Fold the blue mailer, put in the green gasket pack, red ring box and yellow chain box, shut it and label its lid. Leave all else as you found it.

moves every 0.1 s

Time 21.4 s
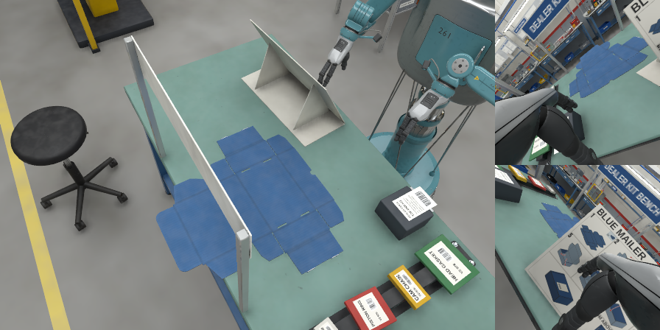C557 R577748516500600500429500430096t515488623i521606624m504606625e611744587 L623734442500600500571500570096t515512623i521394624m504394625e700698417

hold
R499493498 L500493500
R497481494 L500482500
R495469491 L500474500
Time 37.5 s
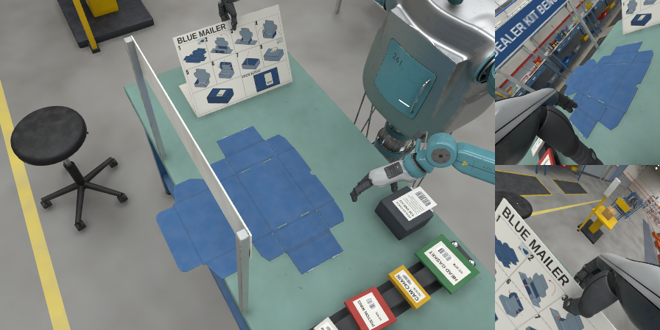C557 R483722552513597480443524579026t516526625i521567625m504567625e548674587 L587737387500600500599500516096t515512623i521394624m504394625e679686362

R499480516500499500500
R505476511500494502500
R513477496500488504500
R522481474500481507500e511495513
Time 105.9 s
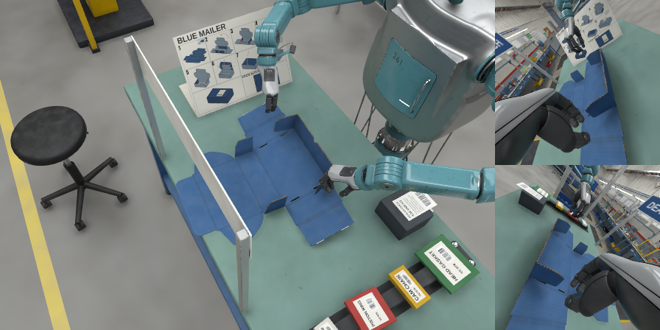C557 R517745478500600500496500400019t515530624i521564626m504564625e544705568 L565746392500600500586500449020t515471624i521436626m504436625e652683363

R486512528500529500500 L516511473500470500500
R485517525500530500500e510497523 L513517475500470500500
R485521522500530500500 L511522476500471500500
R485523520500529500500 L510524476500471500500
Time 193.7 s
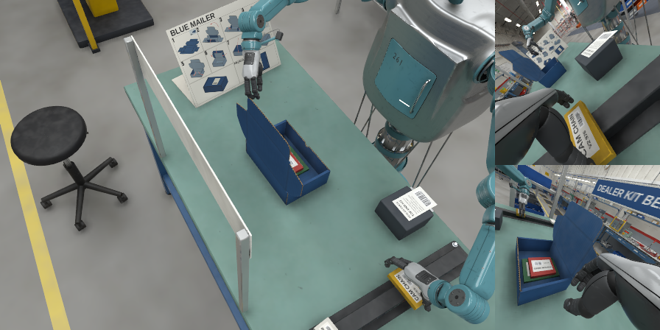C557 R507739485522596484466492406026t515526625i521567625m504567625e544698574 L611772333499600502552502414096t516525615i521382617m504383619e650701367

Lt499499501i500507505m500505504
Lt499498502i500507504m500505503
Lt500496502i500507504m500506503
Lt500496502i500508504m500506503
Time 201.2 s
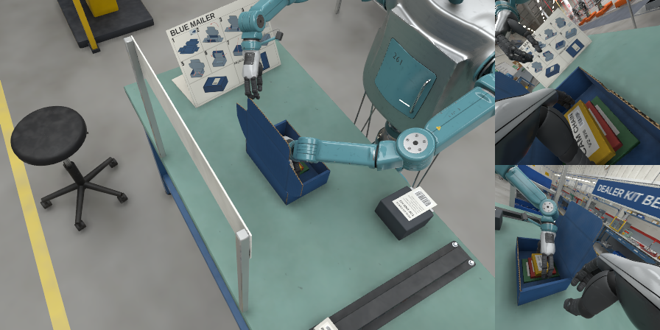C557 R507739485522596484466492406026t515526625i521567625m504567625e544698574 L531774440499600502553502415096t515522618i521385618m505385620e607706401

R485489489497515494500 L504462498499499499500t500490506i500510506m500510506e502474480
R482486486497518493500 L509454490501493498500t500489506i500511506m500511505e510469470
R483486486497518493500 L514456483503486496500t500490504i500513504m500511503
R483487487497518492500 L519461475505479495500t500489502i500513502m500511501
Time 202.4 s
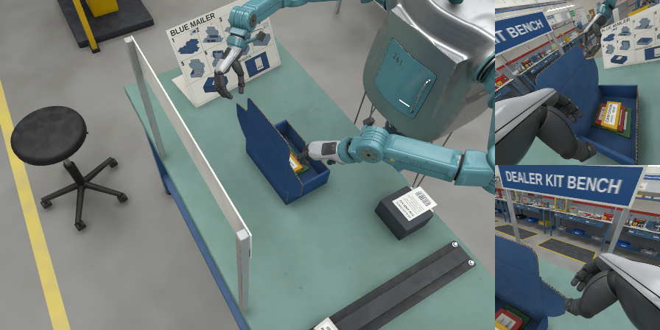C557 R489724469528585455415500447026t515526625i521567625m504567625e538695562 L549732409501596529600502491046t515488625i521427626m504426625e640677366

L491487467511473500500t500490500i500505500m500505500
L487489466511473501500t500490500i500503500m500503500
L484490466511473502500t501493499i500508499m500504499e507497498
R500500500 L483491467511473503500t500499500i500501500m500501500e503497499
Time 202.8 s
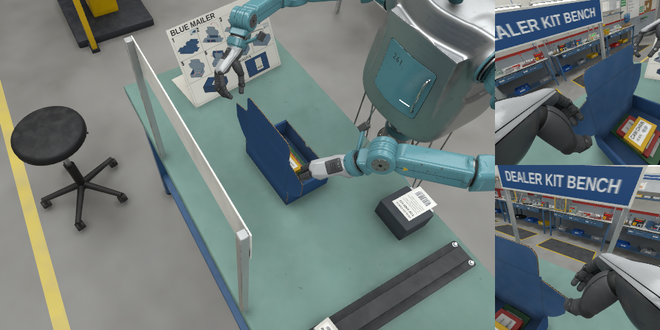C557 R489724469528585455415500447026t515526625i521567625m504567625e539695562 L544727395485590541595501531028t515476624i521433625m504433625e644676365

L484492470510475503500t500498500i500501500m500501500
L490495481507484502500i500497500m500499500
Lm500499500
Li500499500
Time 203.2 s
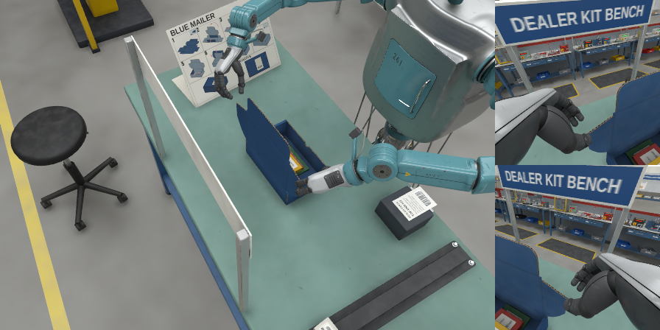C557 R489724469528585455415500447026t515526625i521567625m504567625e538695562 L539724387473585545585499552026t515474624i521433625m504433625e644676365

hold
hold
Le500507500
Le501516500
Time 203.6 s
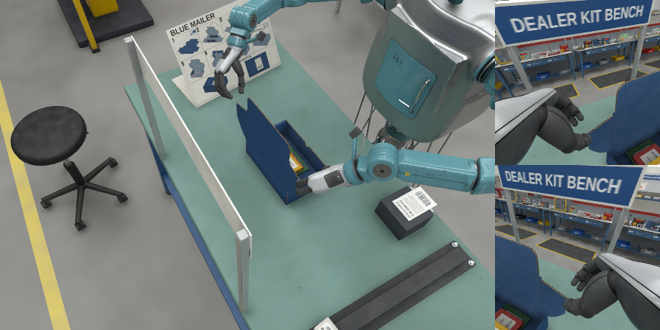C557 R489724469528585455415500447026t515526625i521567625m504567625e538695562 L539724388473585545585500552026t515474624i521433625m504433625e645677364

Le500521501
Le502519501
Le500519502
Le500521503
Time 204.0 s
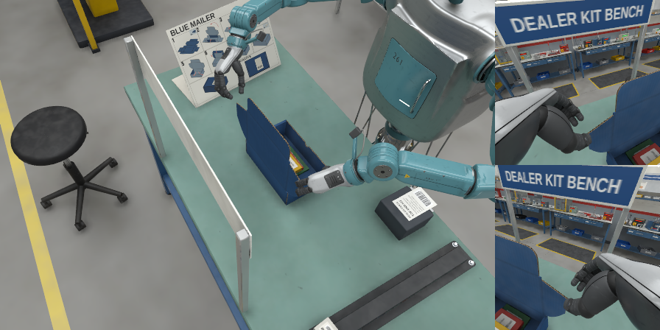C557 R489724469528585455415500447026t515526625i521567625m504567625e538695562 L539724387473585545585500552026t515474624i521433625m504433625e645685365

Le499519503
hold
hold
hold
hold
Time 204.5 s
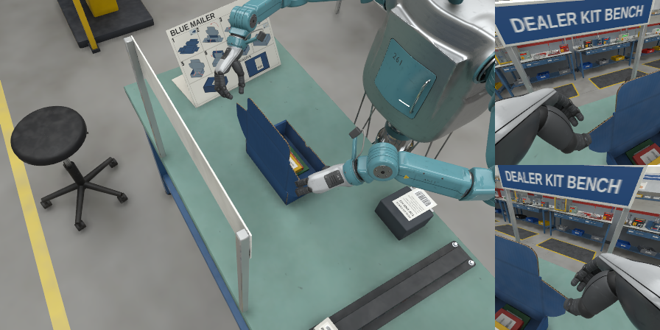C557 R489724469528585455415500447026t515526625i521567625m504567625e538695562 L539724387473585545585500552026t515474624i521433625m504433625e645690366

R501506497 L498506503
R503511495 L496512507
R504514494 L494515509
R503514494e500502498 L494514508
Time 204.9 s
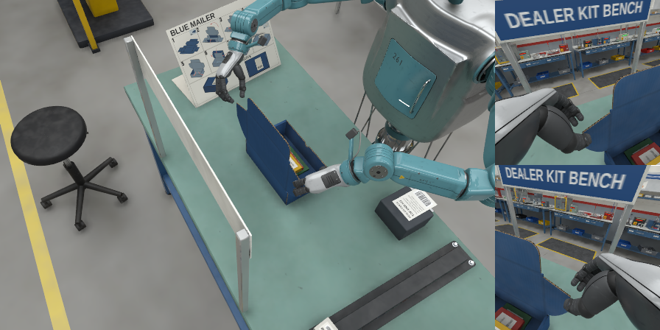C557 R490728468528585455415500447026t515526625i521567625m504567625e539697561 L537728390473585545585500552026t515474624i521433625m504433625e643692367

R503514494 L495513508
R503513494 L495513508
R504513494 L494514509
R504513494 L495513508
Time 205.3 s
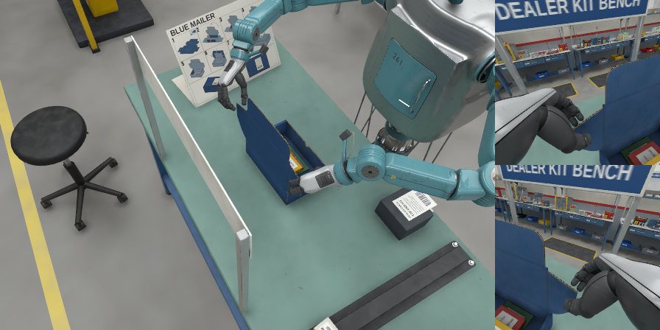C557 R491733465528585455415500447026t515526625i521567625m504567625e539698560 L535734393473585545585500552026t515474624i521433625m504433625e641695368

R502508496 L497508505
hold
hold
hold
Rt500505500i500495500m500495500 Lt500495500i500504500m500505500
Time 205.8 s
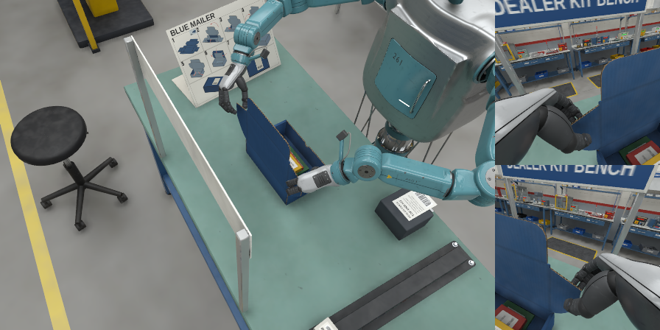C557 R492735464528585455415500447026t515526625i521567625m504567625e539699559 L534736395473585545585500552026t515474624i521433625m504433625e640696369

hold
Rt500505500i500494500m500495500 Lt500495500i500505500m500505500
Rt500505500i500494500m500495500 Lt500495500i500505500m500505500
Rt500505500i500494500m500495500 Lt500496500i500505500m500505500
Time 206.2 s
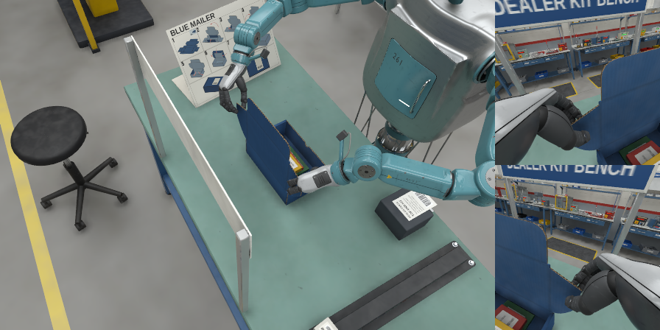C557 R492735464528585455415500447015t515531625i521561626m504562625e539699559 L534736395473585545585500552016t516469624i521437625m504438625e640696369

Rt500505500i500494500m500495500 Lt500495500i500505500m500505500
Rt500505500i500494500m500495500 Lt500495500i500505500m500505500
Rt500505500i500494500m500495500 Lt499495500i500505500m500505500
Rt500505500m500494500 Lt499495500i500505500m500505500
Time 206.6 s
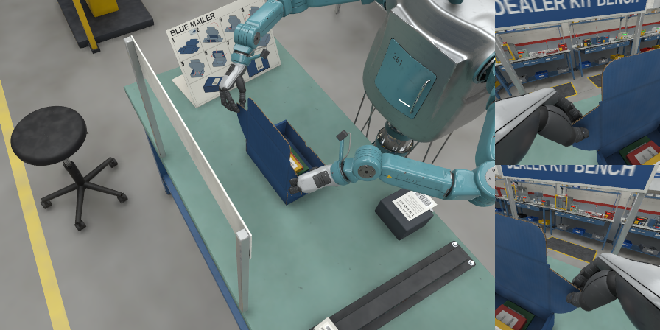C557 R492735464528585455415500447002t515538625i522554626m504555626e539699559 L534736395473585545585500552003t515462625i521444626m504445625e640696369

Rt500502500m500498500 Lt500495500i500506500m500505500
Rt501513495i499490496m500497498 Lt501494498i500504499m500502499
Rt503525488i498483491m501493495 Lt502481492i499511494m501505496
Rt504533482i497478488m501490494 Lt504470485i498518490m501509494
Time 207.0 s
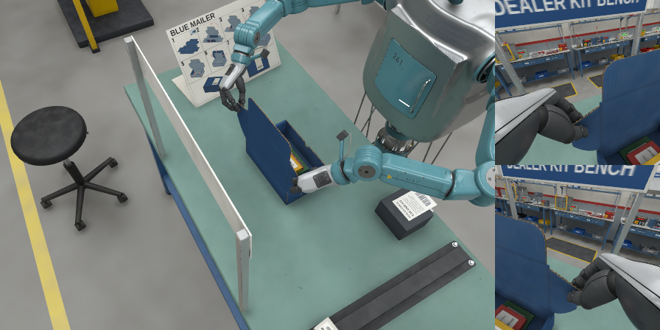C557 R492735464528585455415500447000t515539624i521552626m504553625e539699559 L534736395473585545585500552000t515461625i521447626m504447625e640696369

Rt504532483 Lt504468483i498519489m501510494
R500500501t505531484i500477489 Li498521490m500511495
Lt504470484m500512494
hold
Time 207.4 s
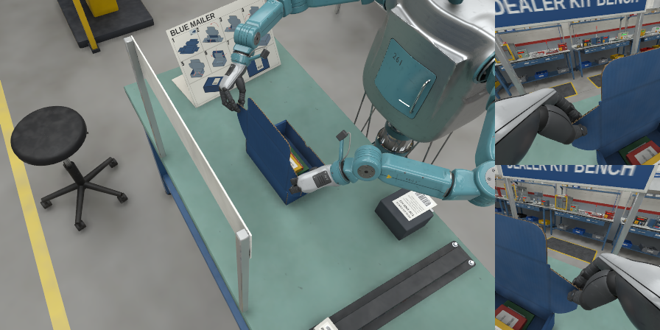C557 R492735464528585455415500447000t515540624i521552626m504552625e539699559 L534736395473585545585500552000t515459624i520447625m503447625e640696369

Li499521489
hold
R504500499 L503500497
R510500497500501500500 L507500493500501500500
R516500495500502500500 L511500490500502500500
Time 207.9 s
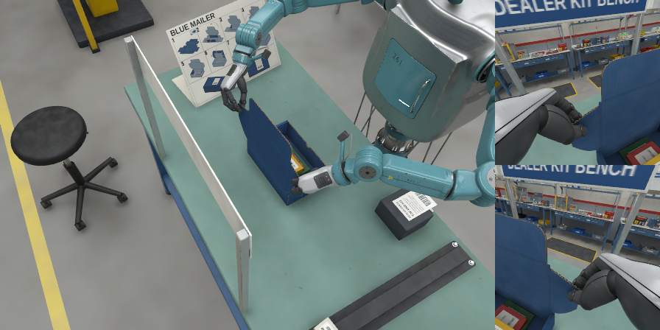C557 R493735463528585455415500448000t515540624i520552626m504552625e539699560 L535736394473585545586500552000t515459624i520448625m502447625e641696368

R517500495500503500500 L512500490500502500500
R517500495 L512500490500502499500
R517500495500502500500 L512500490500502499500
R513500495 L509499491500502500500
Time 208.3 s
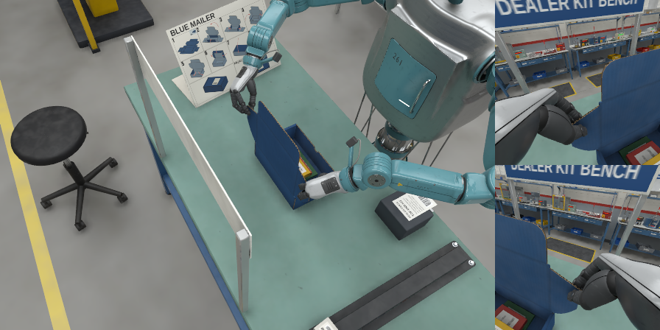C557 R501735461526585453413500451000t515540624i520552626m504552625e540700562 L540736390474585546587500549000t515459624i520448625m502447625e646695367

L505499495
R502500500
R500500501
hold
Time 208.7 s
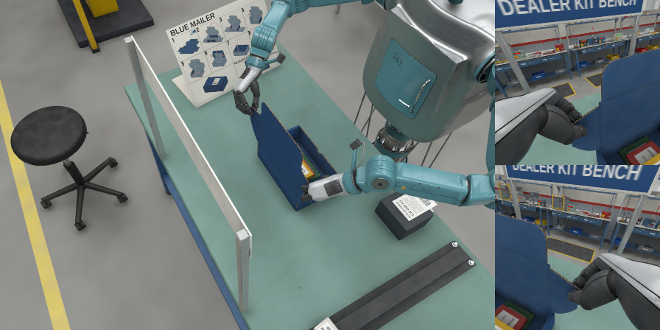C557 R502735460526585453413500452000t515540624i520552626m504552625e540701562 L541736389475585547588500548000t515459624i520448625m502447625e647695366

R501500500501505500500 L501500500500495499500
R504500500501514500500 L503500500500486499500
R506500500500520500500 L506500502500480500500
R508500500500522500500 L506500503500477500500
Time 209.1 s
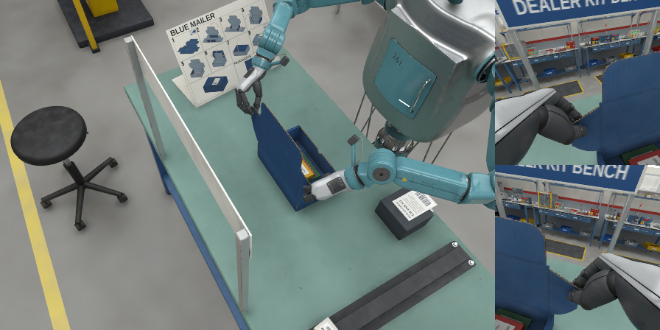C557 R503735460517585450405500467000t515540624i520551626m504553625e541702562 L542736389468585542578499562000t515459624i520448625m502447625e648696366

R509500500500523500500 L506500504500477500500
R509500501500523500500 L506500506500477500500t504469484i499519490
R510500501500523500500 L506500508500477500500e488506506
R511500500500523499500t505530485m501487494 L506500509500477500500
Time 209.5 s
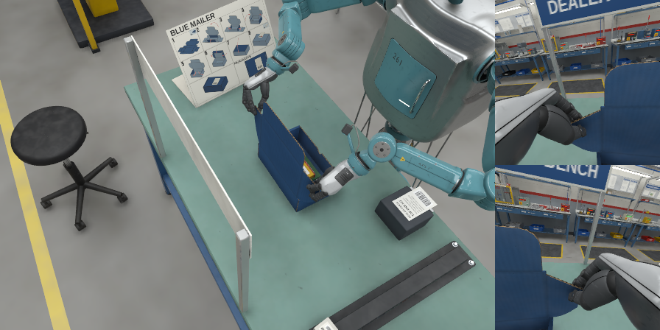C557 R506735461499585447400499501000t513541624i520551625m504555626e542706558 L545736391456585528553500585000t513459624i520449624m502445626e646700368

R513499499500523499500e499508477 L506499510500477500500t506470485i499518491m503515492
R514500498500523500500t507530485i498479489m500485492e499508473 L506500513501477500500
R517500495500520500500 L505500517501479500500
R520500493500516500500 L504499521500483500500
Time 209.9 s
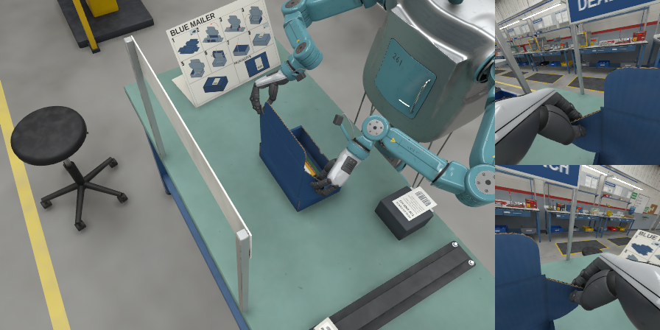C557 R510735461484585450405499530000t512541623i521550625m505556626e542710548 L547736393449585513525500597000t512458623i521448625m503444626e638704373

R518500493500511499500i497480489 L503499520500490500500
R511500495 L501500513501496500500
R504500496t507530485m501488493 Lt505470485i499522489m501511494
hold
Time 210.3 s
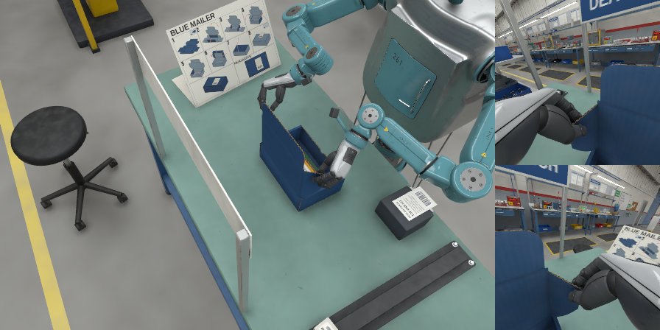C557 R514735460477585452410500543000t514541624i522552626m504554625e542712542 L549736398447585506511500599000t515459624i520446625m504448625e633706376

hold
hold
hold
R504500495499498500500t504516494i498489495m501494497 L497500506500503500500t502484493i500512495m501505497
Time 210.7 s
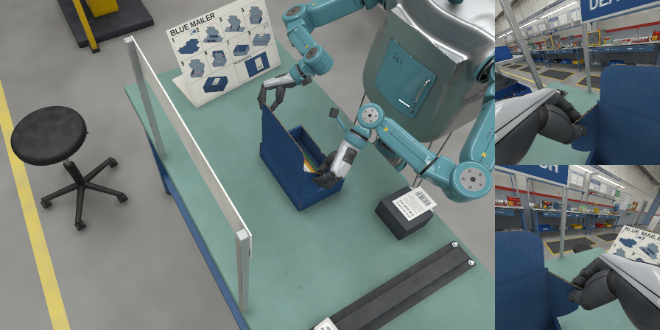C557 R514735460477585452410500543000t514541624i522552626m504554625e542712542 L548736398447585506511500599000t515459624i520446625m503448624e633706376

R506500493498497501500t501500500i500499500m500499500 L496500509501504501500t500500499i500501500m500501500
R509501492498495501500t500499500i500501500m500501500 L498500512501505502500t500501500i500499500m500499500
R511501492498494500500t500498500m500502500 L499501514501506502500t499501500i500500499m500498500
R512502492497492500500t500498500i500500499m500503500 L500502515501508503500t499502500i500500499m500497500
